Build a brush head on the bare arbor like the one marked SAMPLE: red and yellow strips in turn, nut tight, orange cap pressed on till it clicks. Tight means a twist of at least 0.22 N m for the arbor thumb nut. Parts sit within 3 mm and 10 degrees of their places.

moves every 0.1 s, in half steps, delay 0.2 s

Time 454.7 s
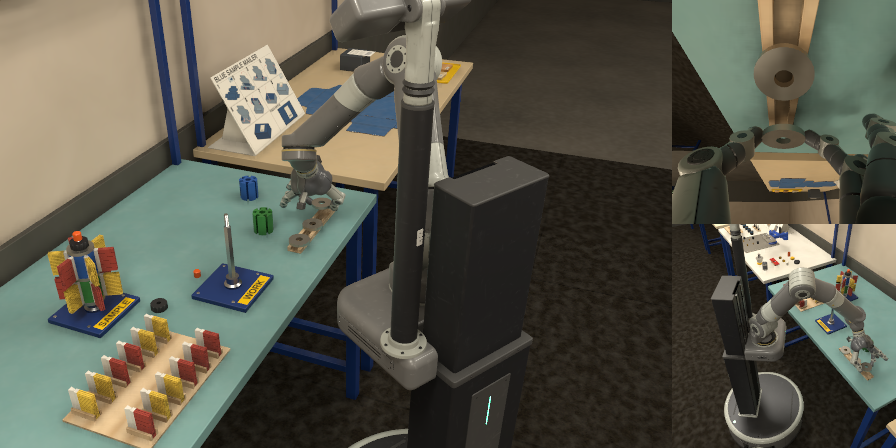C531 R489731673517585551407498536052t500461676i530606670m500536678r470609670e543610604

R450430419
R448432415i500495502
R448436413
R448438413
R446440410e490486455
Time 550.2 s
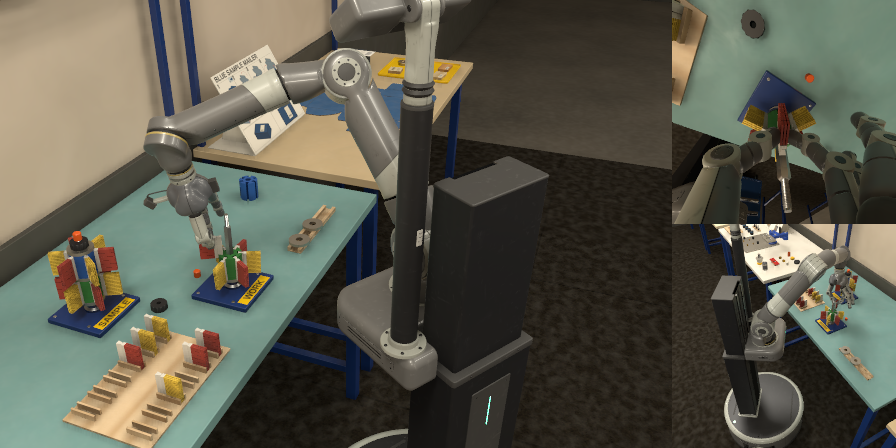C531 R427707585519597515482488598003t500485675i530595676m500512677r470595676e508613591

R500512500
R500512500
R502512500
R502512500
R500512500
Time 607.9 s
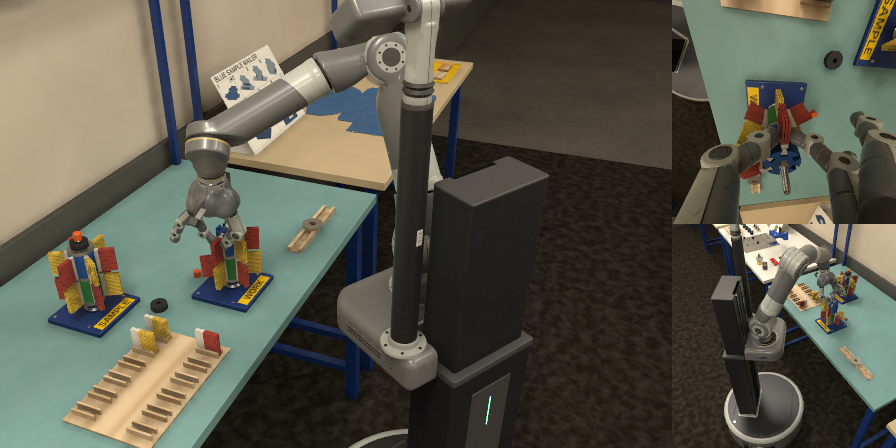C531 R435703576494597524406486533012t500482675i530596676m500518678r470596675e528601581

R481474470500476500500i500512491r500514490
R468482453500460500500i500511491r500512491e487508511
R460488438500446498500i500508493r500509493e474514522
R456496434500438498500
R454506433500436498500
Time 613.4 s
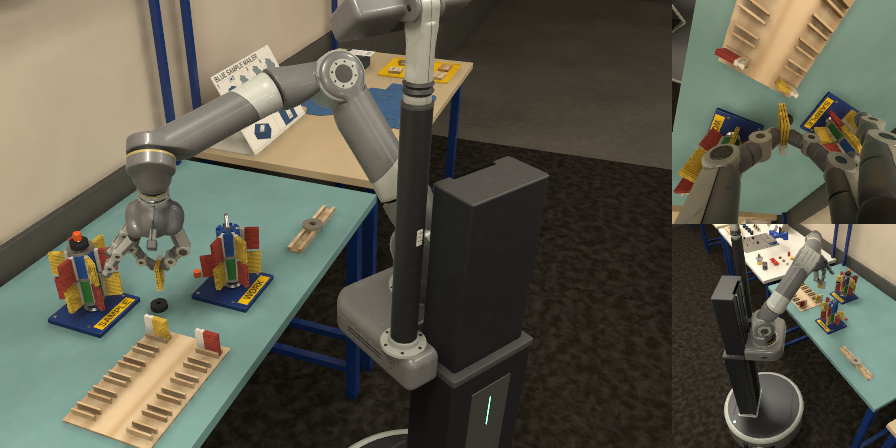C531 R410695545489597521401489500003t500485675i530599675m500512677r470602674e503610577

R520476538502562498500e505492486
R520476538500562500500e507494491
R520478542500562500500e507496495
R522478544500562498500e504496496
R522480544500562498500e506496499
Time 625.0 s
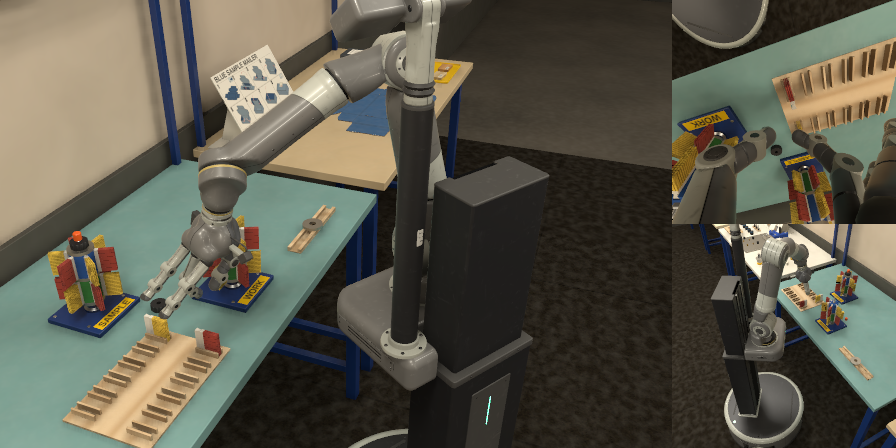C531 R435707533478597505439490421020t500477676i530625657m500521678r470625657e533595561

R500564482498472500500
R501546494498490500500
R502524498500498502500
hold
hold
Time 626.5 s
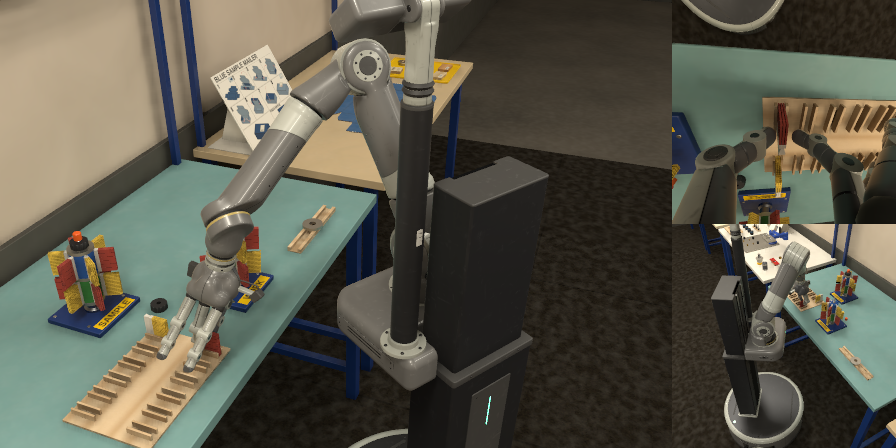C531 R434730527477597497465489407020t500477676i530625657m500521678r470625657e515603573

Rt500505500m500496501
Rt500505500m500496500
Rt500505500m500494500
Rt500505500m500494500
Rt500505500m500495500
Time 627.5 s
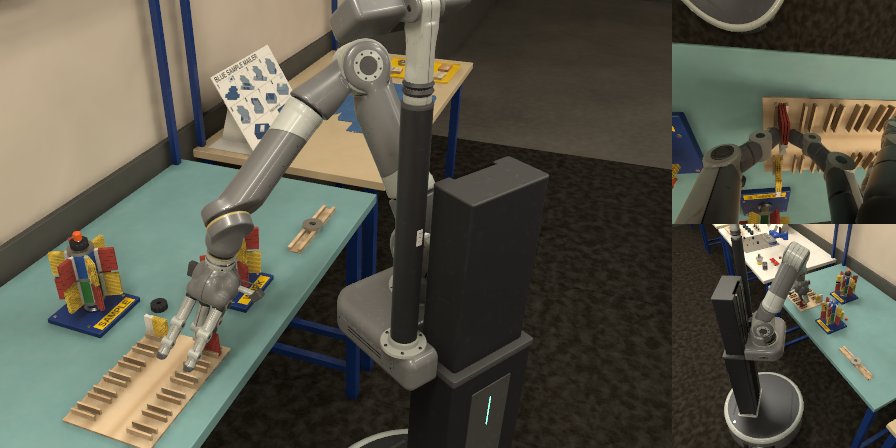C531 R434730527477597498465489407005t500485676i530624658m500513678r470624658e515603573

R500486500i500492506r500492506
R498472500i500492506r500492506
R497466506500508500500i500492505
R493466515500520500500i500492505r500498501
R487464531500536500500i500492505
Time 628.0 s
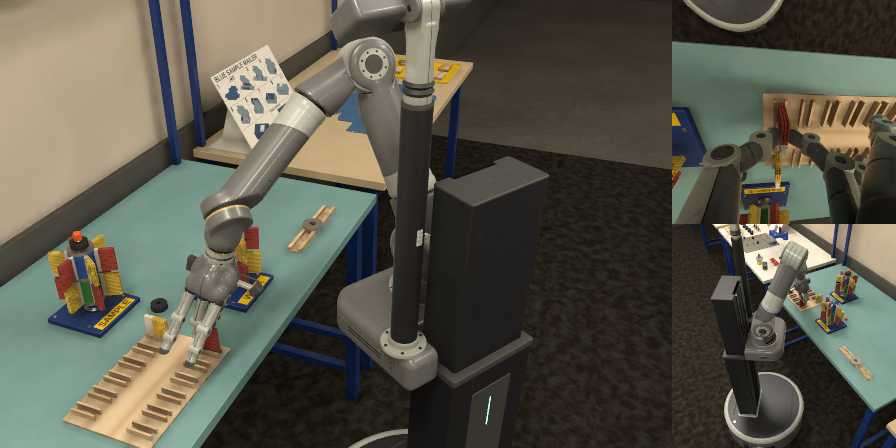C531 R434725527477597498465489407003t500486675i530611668m500512677r470609670e517602573

R482460542500552500500i500492505
R479460548500560500500i500493503r500497502
R477462550500562500500i500496502r500495503
R477462552500562500500i500497501
R477462552500562500500i500496502r500498501
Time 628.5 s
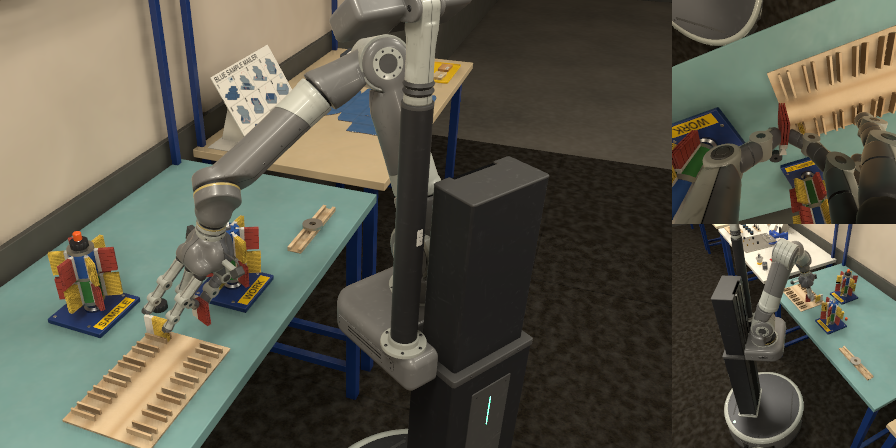C531 R429713539478597509424489436003t500486675i530598675m500512677r470605672e524598565

R477462550500564500500r500498501
R477464550502564498500
R477464552502562498500e475510512
R477464550502562500500e475512514
R481464550502562500500r500498501
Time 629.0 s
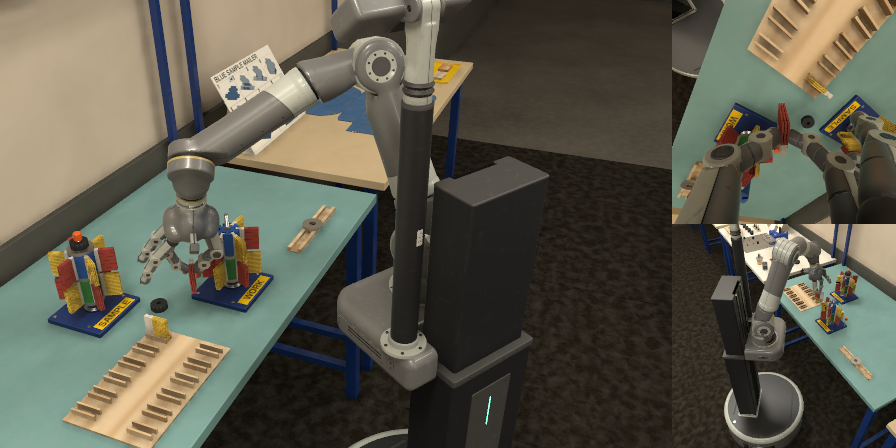C531 R423703552487597519402489486003t500486675i530595676m500512677r470602673e521598565

R481466550500562500500
R481464554500562500500
R480464560502562500500
R484468561502562500500
R490474557500562500500
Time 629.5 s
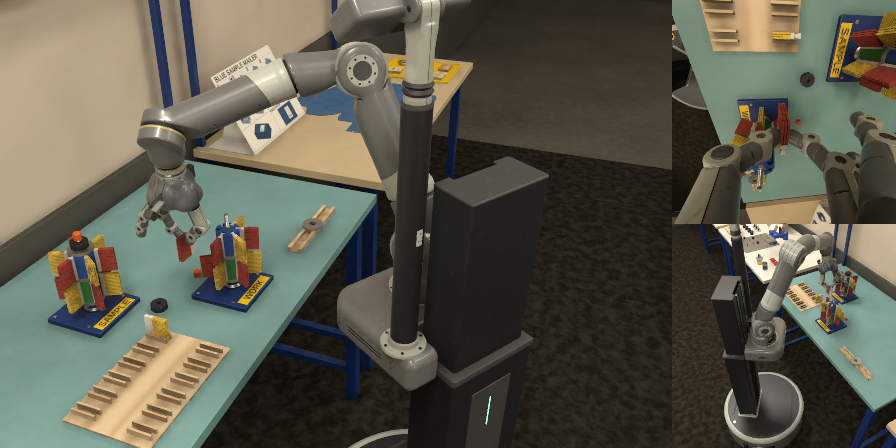C531 R418691569501597523414489550003t500486675i530595677m500512677r470600674e512603569

R497480552500562500500
R504484545502562500500
R510488539502562498500
R513490533500562500500
R515492532500562500500
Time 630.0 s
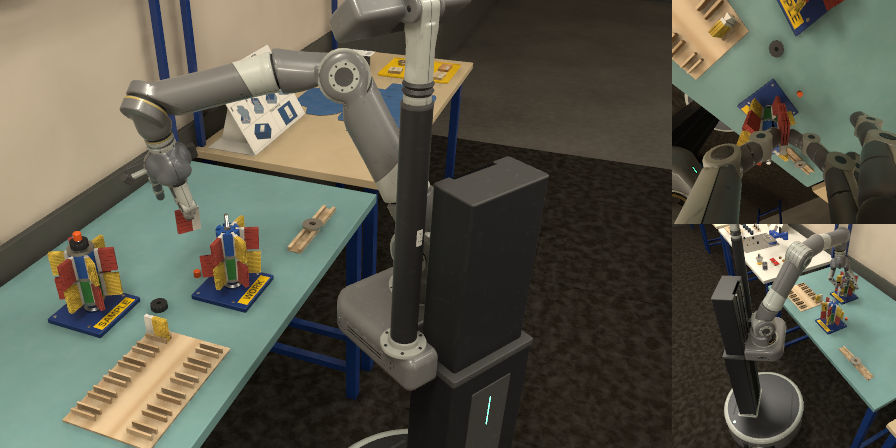C531 R418685582515597518459489591003t500486675i530595677m500512677r470600674e506606571

R519494530500562500500e496506516
R522496526500562500500e502502516
R524496526500562500500
R524496524500562500500
R524498522500562500500
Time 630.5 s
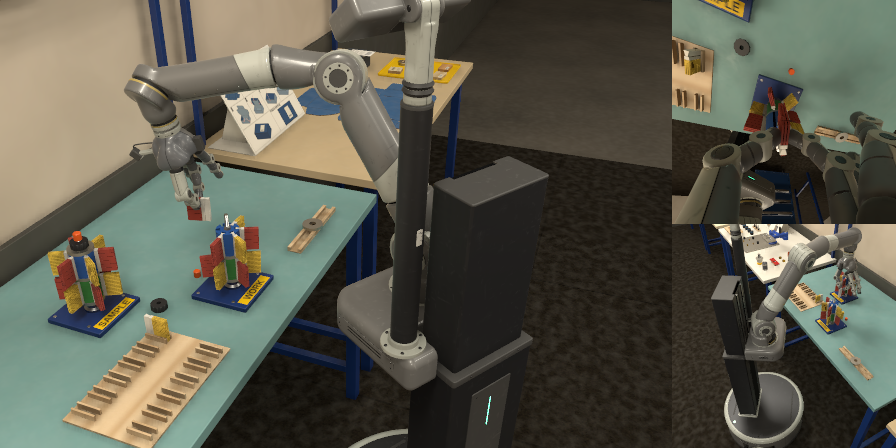C531 R423682589522597508513489598003t500486675i530595677m500512677r470600674e505607574

R526502523500562500500
R526504523500558500500
R520506518500548500500
R515510511500536500500
R509520507500520500500
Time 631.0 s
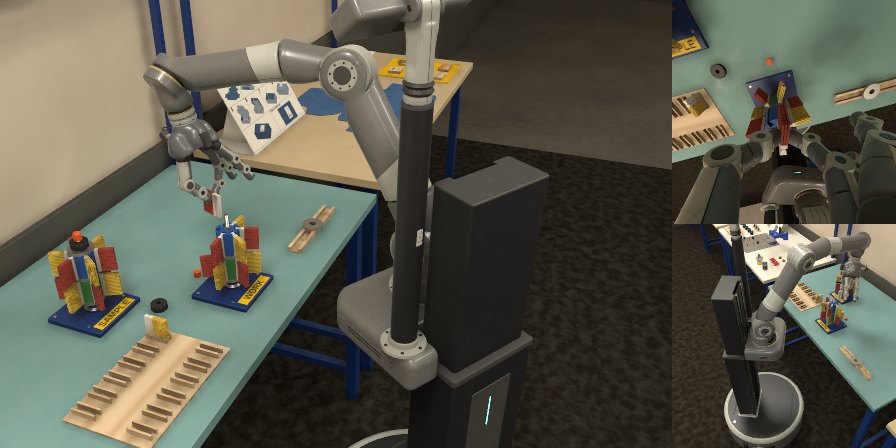C531 R430682596522597493569489572003t500486675i530595677m500512677r470600674e510606576

R504524502
R500518500
hold
hold
hold
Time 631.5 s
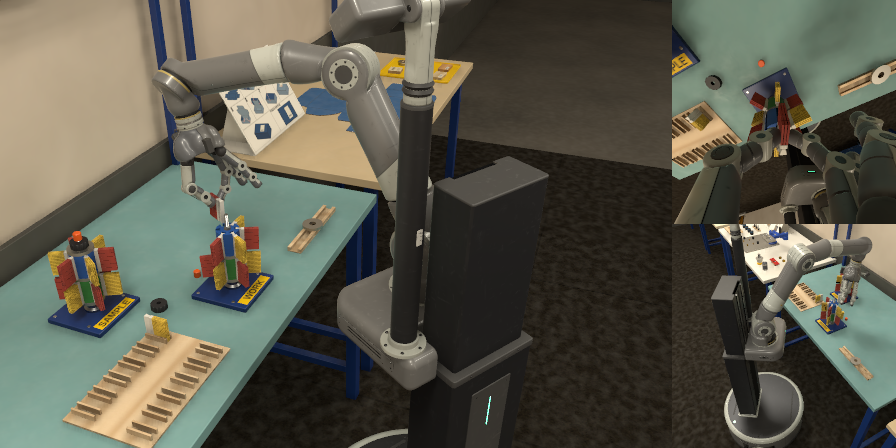C531 R431686596522597491575489565003t500486675i530595677m500512677r470600674e510606577

R498502498
R496502496502500498500
R498504496
R500508496500500498500
R500510498
R500512500
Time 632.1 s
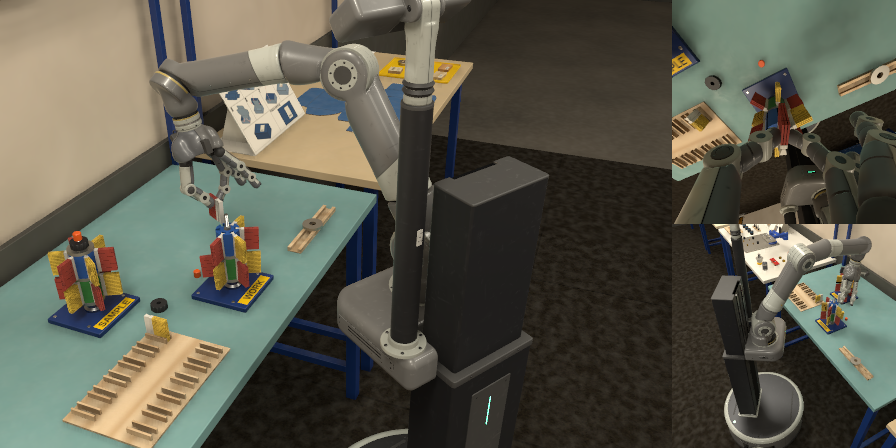C531 R430687596523597493575488566003t500486675i530595677m500512677r470600674e509606576

R500512500
R502512502
R500512502
R500512500
R500512498
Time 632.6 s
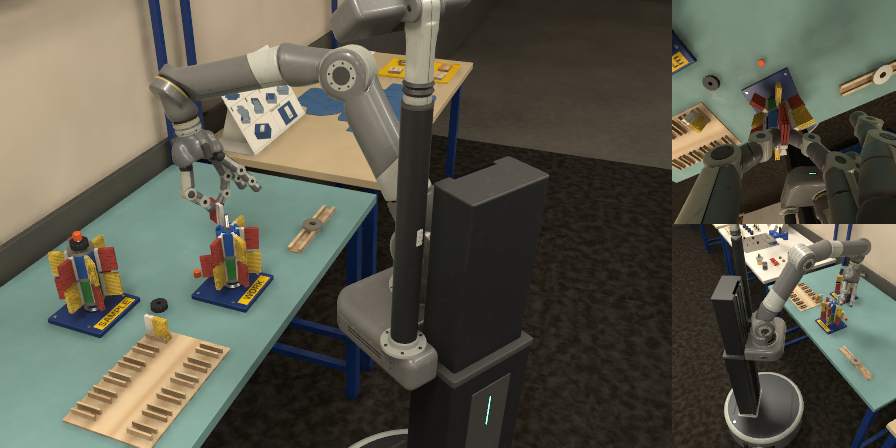C531 R430689596523597492574487566003t500486675i530595677m500512677r470600674e509606577

R502512500
R500512500
R500512500
R500512500
R500512500
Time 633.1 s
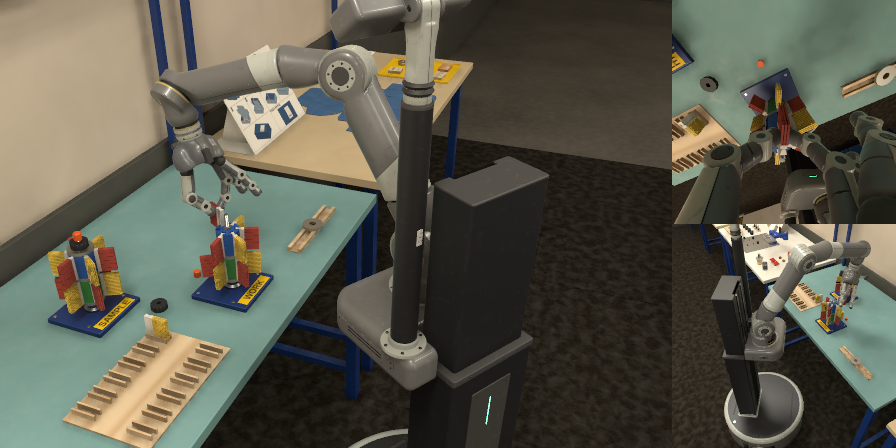C531 R430692596523597492574487566003t500486675i530595677m500512677r470600674e508607577

R500512500
R500512500
R502512500
R502512500
R500512500
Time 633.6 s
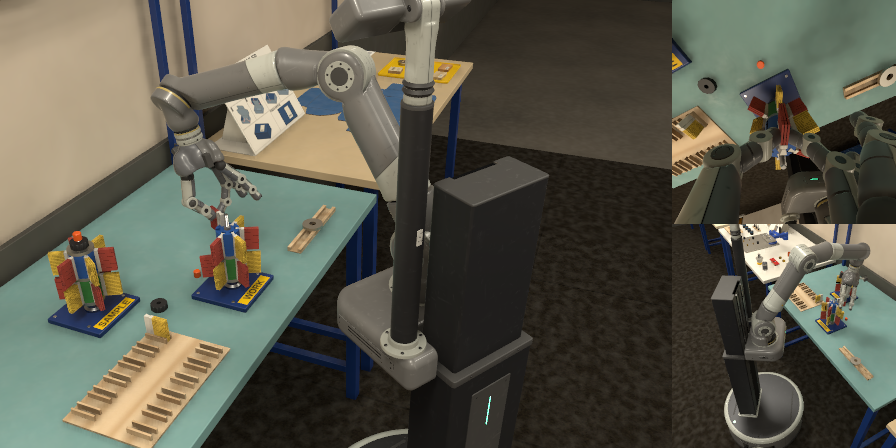C531 R430695596523597492575487565003t500486675i530595677m500512677r470600674e508607577

R500512500
R500512500500502500500
R500512500
R500512500
R500512500
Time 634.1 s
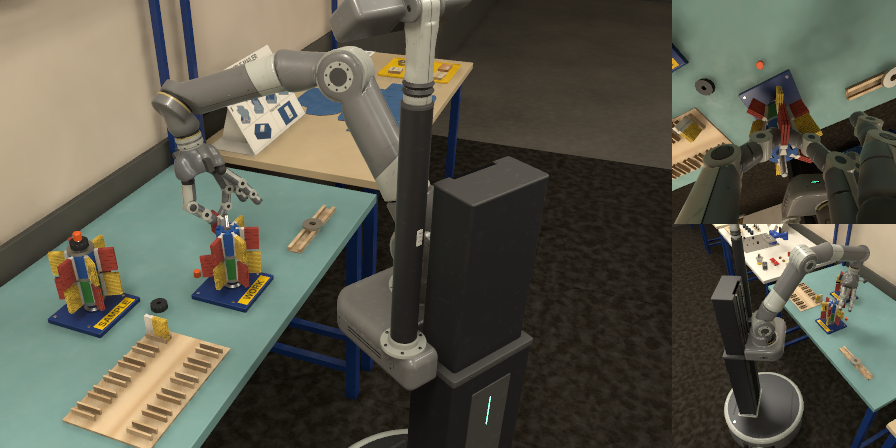C531 R430698596523597492575487565003t500486675i530595677m500512677r470600674e508607578

R502512500
R502512500
R500512500e501502508
R500512500
R500508500
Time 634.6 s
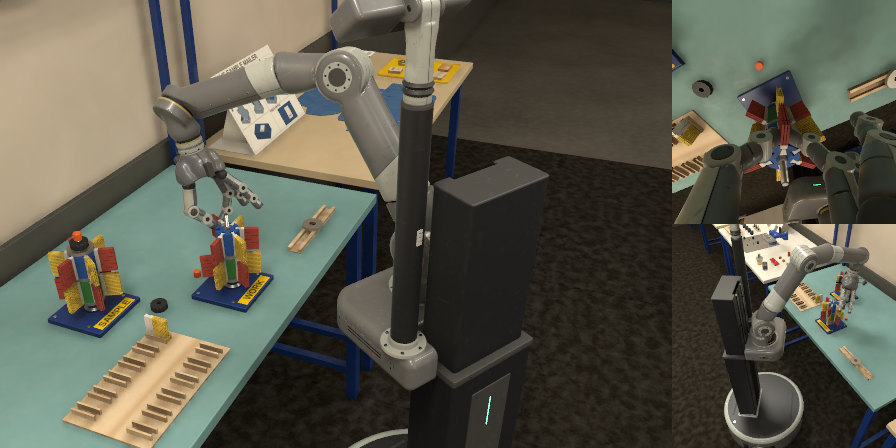C531 R431701596523597492575487565003t500486675i530595677m500512677r470600674e507608578

hold
hold
hold
R500504500t500510496m500484493
Rt500499500m500499500
Rt500498500m500501500
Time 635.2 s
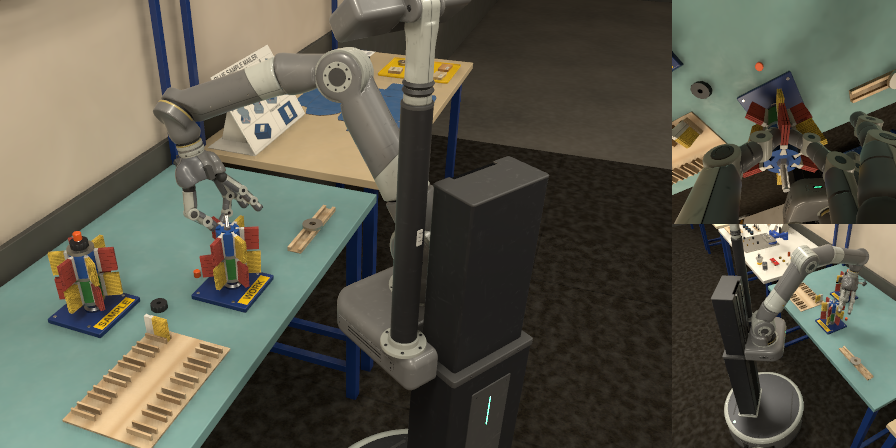C531 R430702596523597492575487565003t500486675i530595677m500512677r470600674e507608579

Rt500498500m500502500
Rt500497500m500503500
R500498500t500494500i500508496m500506500r500507496
R500482502i500517491m500506500r500514491
R496466504500498500500i500517490m500504500r500518487
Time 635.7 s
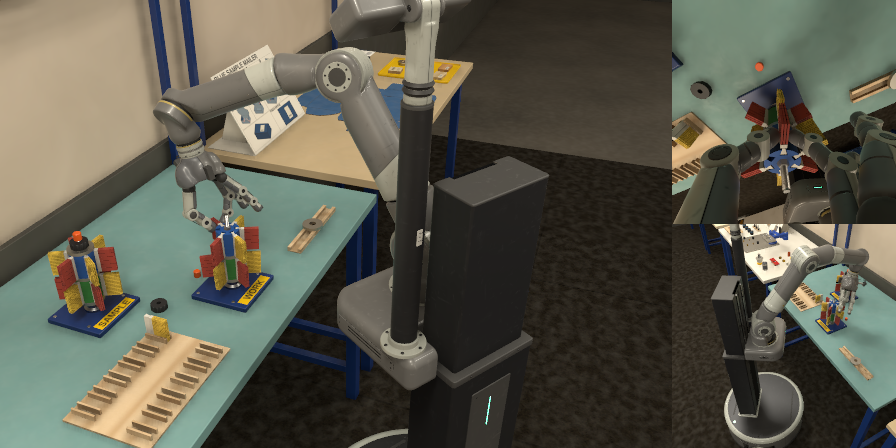C531 R430702596523597492575487565011t500482675i530595676m500516678r470600674e507608579

R490460497500486500500i500515490
R487462489500470500500i500512491r500511491
R482468476500454500500i500511491r500507494
R479474468500442500500i500508493r500505496
R479480464500438498500
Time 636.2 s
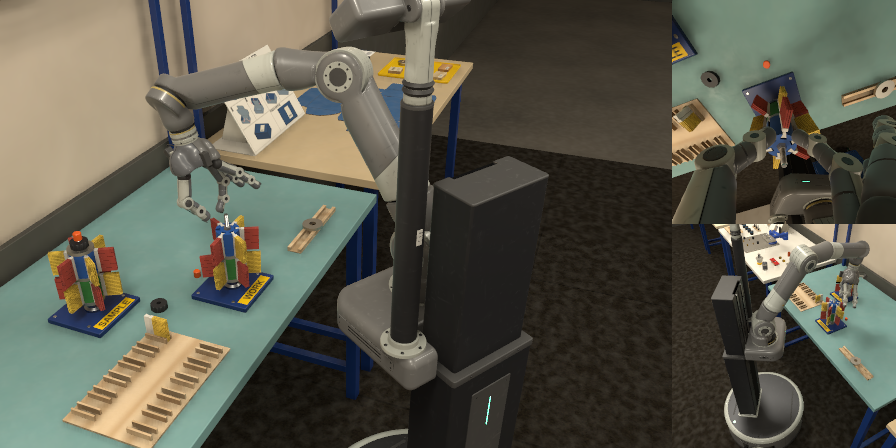C531 R427692593524597497559488580020t500477676i530620661m500521678r470622659e507607577

R479486464500436498500
R482494462500434500500
R483500464500436500500
R486506462500436500500
R485514464500436500500e507496495
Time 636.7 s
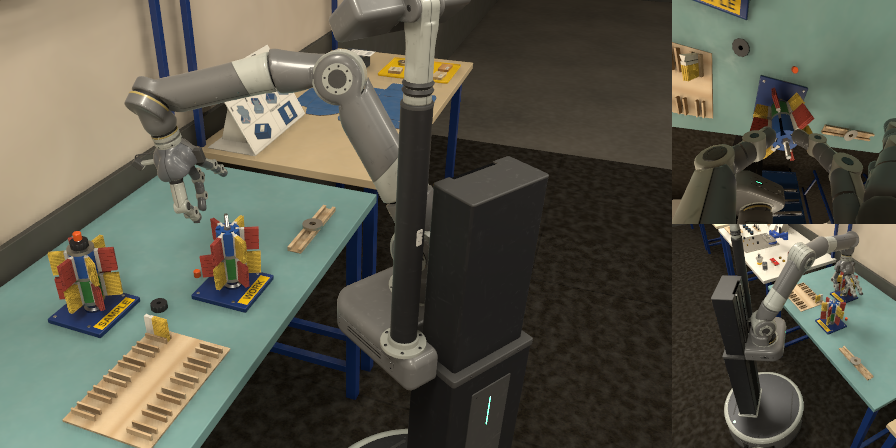C531 R422688585522597510507488599020t500477676i530624657m500521678r470624657e505607573

R488518463500436500500
R489520465500438500500
R489520463500438500500
R489520465498436500500
R489520467498436500500
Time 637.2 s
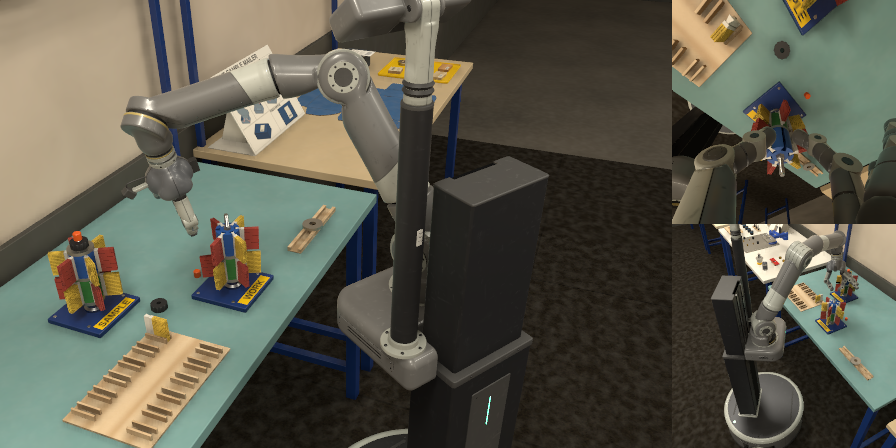C531 R418692575512597521448488584020t500477676i530625657m500521678r470624657e506606571

R489518467500436500500
R488516463500436502500
R488514463498436502500
R489512465498438500500e513496507
R489512467500438500500e511498511
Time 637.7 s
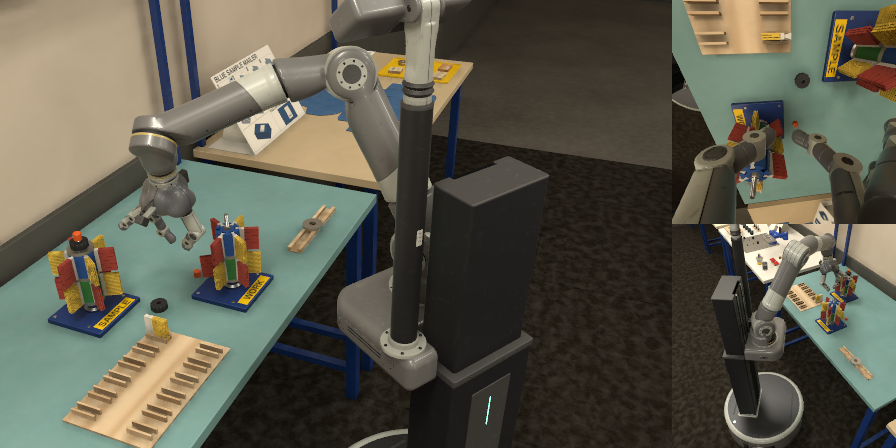C531 R414697564496597524405489531020t500477676i530625657m500521678r470624657e510604569

R487514467500436500500
R487516465500436500500
R485520464498436500500
R485524464498436500500
R487530467500438500500
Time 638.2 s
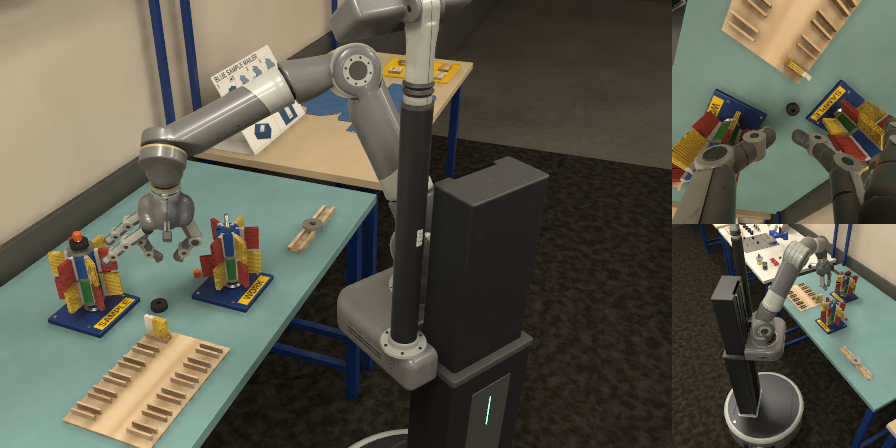C531 R410701554484597517405490469020t500477676i530625657m500521678r470624657e511604572

R487538465500436500500
R485544464498436500500
R485550466498438500500e474528542
R487554467498442502500e468534541
R487556471498448502500e467534535
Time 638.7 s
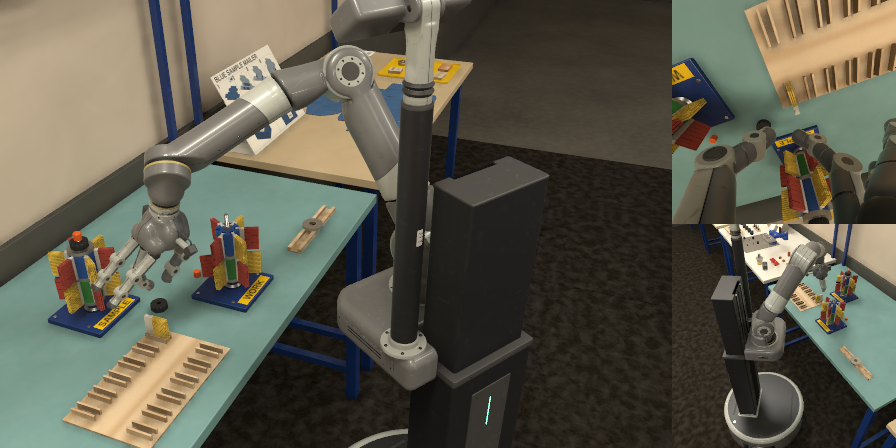C531 R406711544478597504441490420020t500477676i530625657m500521678r470624657e505609580

R492552481500466500500e472528523
R497542490500486500500
R500524496500496502500
hold
hold
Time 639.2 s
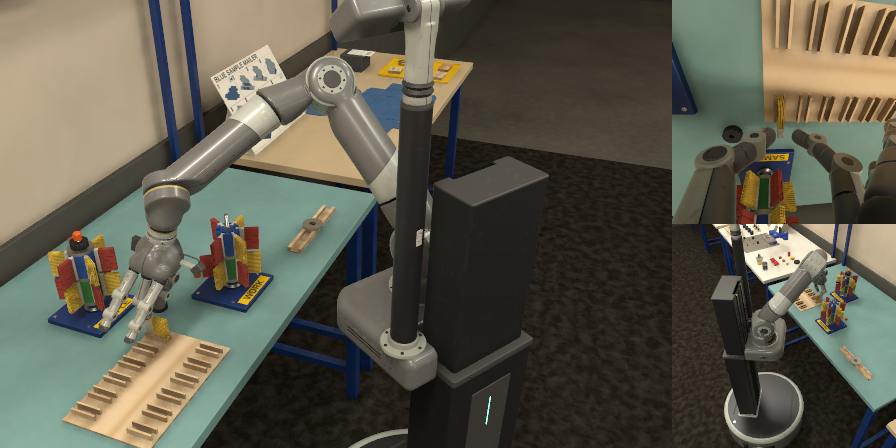C531 R404723539477597498465490407020t500477676i530625657m500521678r470624657e499616585

hold
R502516500
R502528500
R500532500
R500530500500498500500
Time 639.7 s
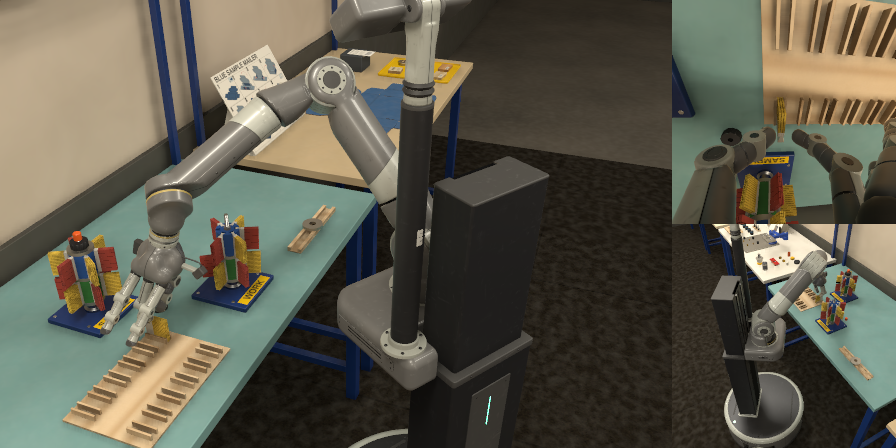C531 R404725539477597498465489407020t500477676i530625657m500521678r470624657e498616585

R502520500
hold
hold
Rt500503500m500496500
Rt500504500m500495500
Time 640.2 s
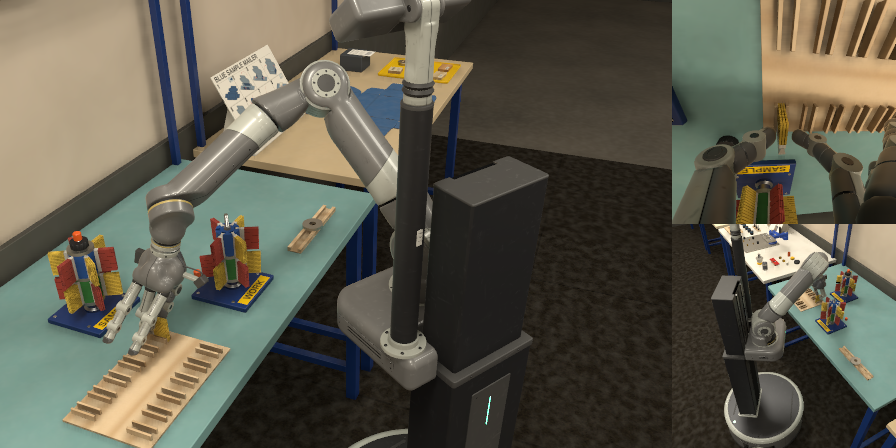C531 R404730539477597497466489407020t500477676i530625657m500521678r470624657e496618586

Rt500504500m500495500
Rt500504500m500495500
Rt500504500m500495500
Rt500504500m500495500
Rt500501501m500498500
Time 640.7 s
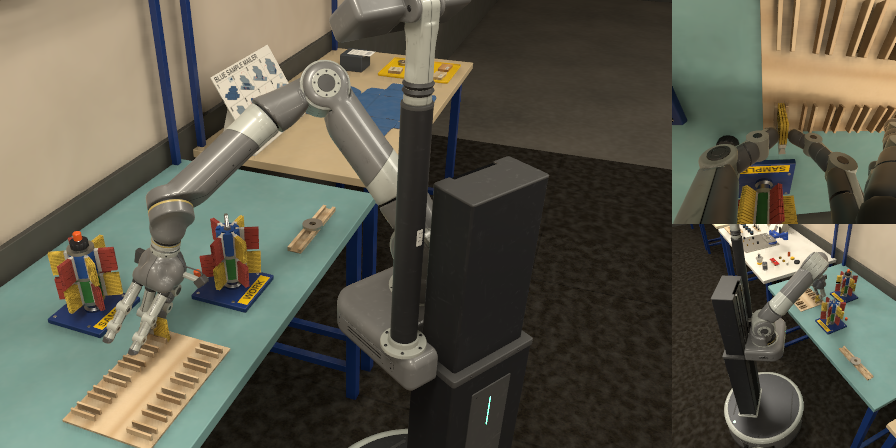C531 R404730539477597497466489407010t500482675i530625657m500515678r470624657e496618586

Rt500506498i500497502m500488495r500498502
Rt500514494i500493506m500477489r500493506
Rt500520490i500492506m500470483r500493506
R500498500i500492506r500492506
R500486500t500520491i500492506m500470484r500492506
R502472502500502500500t500520491i500492505r500492506
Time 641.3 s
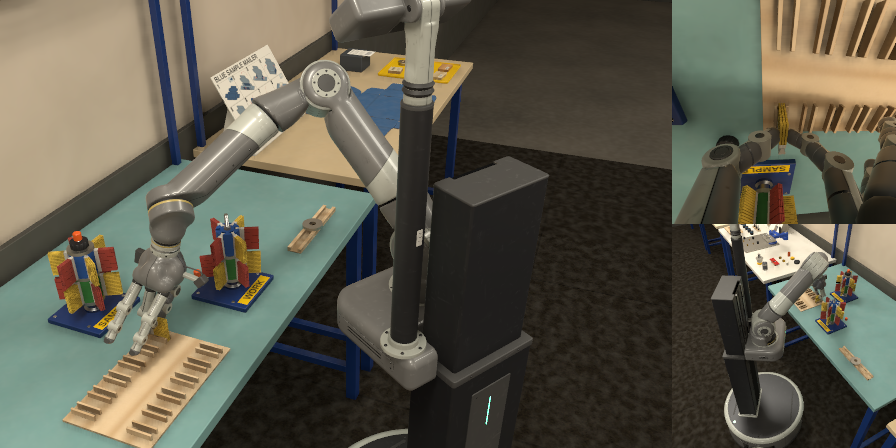C531 R404730539477597497466489407004t500484675i530619662m500511678r470619661e496618586

R503466506500510500500i500492505r500492505
R507462513500520500500i500492505r500492505
R510458521500536500500i500493504r500492505
R515454532500550500500i500493504r500492505
R517454536500558500500i500493504r500492504
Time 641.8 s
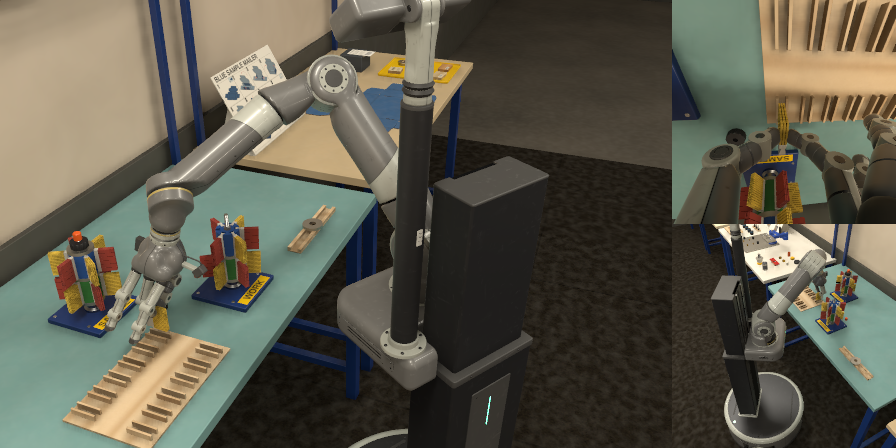C531 R405722540477597499459489410003t500484675i530607669m500511677r470607670e500614584

R518454540500562500500e533472471
R516454538500562500500i500494503
R516456540500562498500r500497501
R518458540500564498500
R518458538500562498500
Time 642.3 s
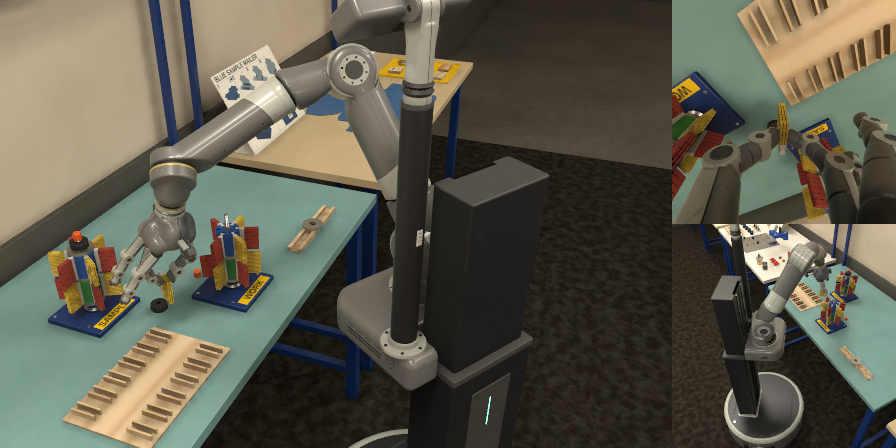C531 R410708550479597511417488445003t500484675i530597675m500511677r470597675e510605576

R518458540502562500500
R518460542502562500500
R516458540500562498500
R514456540500564498500
R514454540500562498500
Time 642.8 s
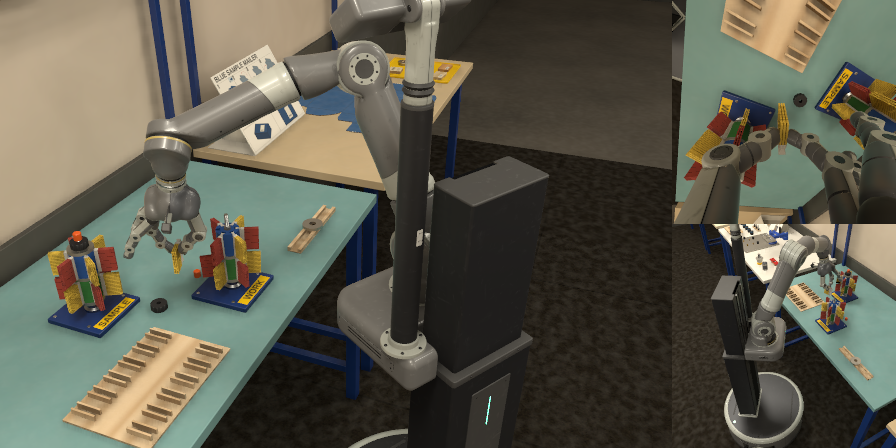C531 R415696562489597521401488503003t500484675i530595676m500511677r470595676e515602569

R514454540500562500500
R514456540502562500500
R514458540502562498500e487508509
R514466538500562498500
R516476542500562498500
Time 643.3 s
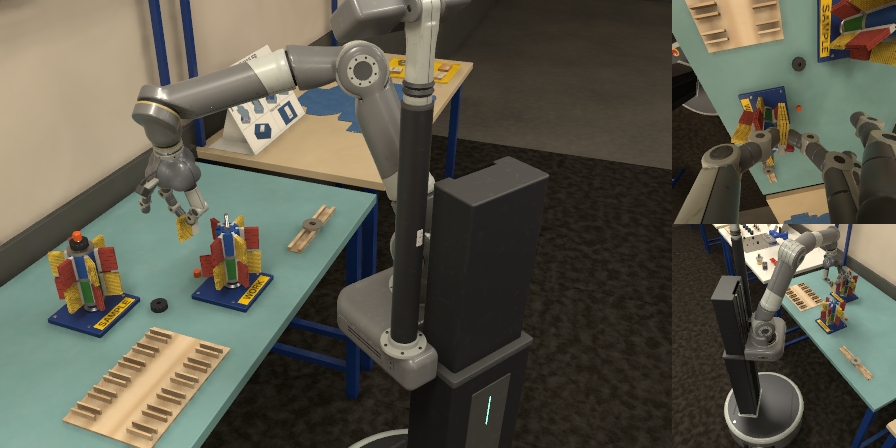C531 R420681573505597523424489564003t500484675i530595676m500511677r470595676e514602568

R520494538500560498500
R521512534500556500500
R519530528500546500500
R516542520500532498500
R509540511
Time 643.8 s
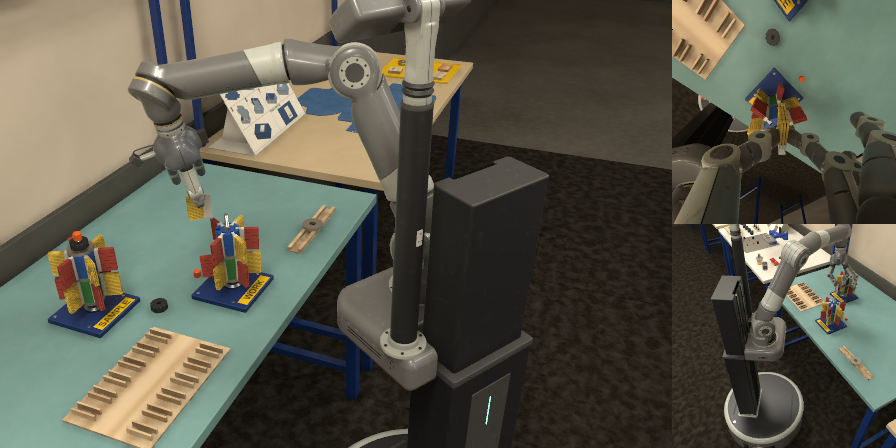C531 R424678583516597517468489594003t500484675i530595676m500511677r470595676e512603570

R502532502500502500500
R502518498
hold
R500502500
hold
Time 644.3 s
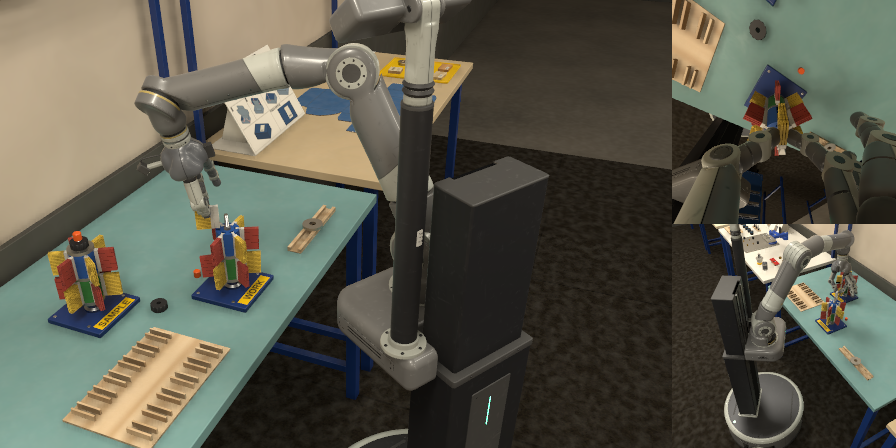C531 R427686585519597514482489598003t500484675i530595676m500511677r470595676e511604572

hold
R500504498
R502506498
R502508498
R500508500
R500510500
R500512500
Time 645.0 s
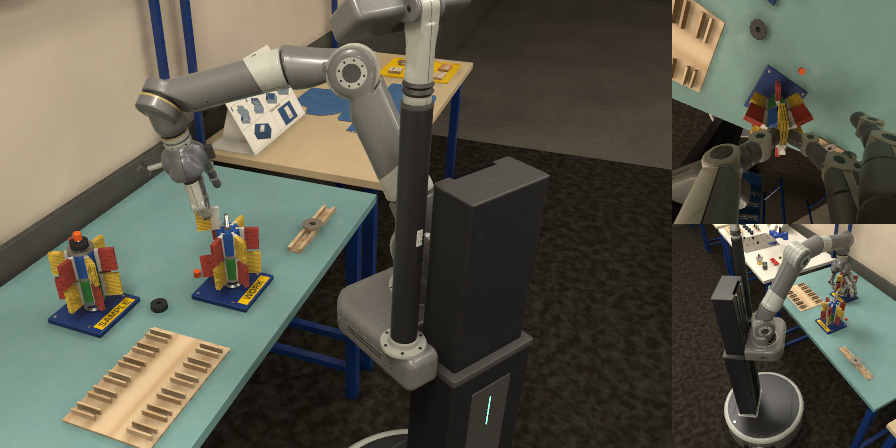C531 R427687585519597514481489598003t500484675i530595676m500511677r470595676e511604572

R500512500
R500512500
R500512500
R502512500
R502512500
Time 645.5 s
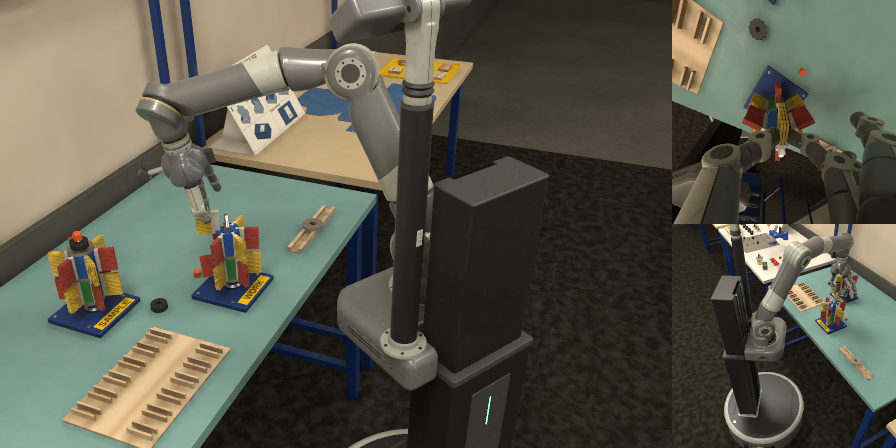C531 R427690585519597514481489598003t500484675i530595676m500511677r470595676e511604572

R500512500
R500512500
R500512500
R502510500
R502512500
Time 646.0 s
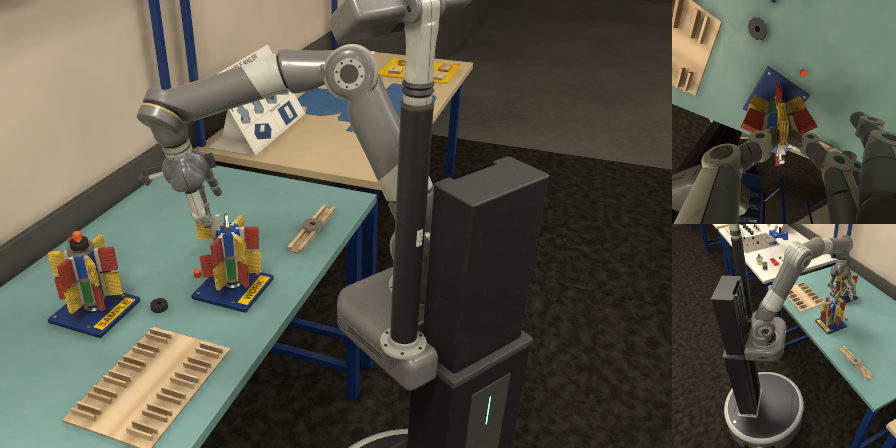C531 R427693585519597514481489598003t500484675i530595676m500511677r470595676e510605573

R500512500
R500512500
R502512500
R502512500
R500512500
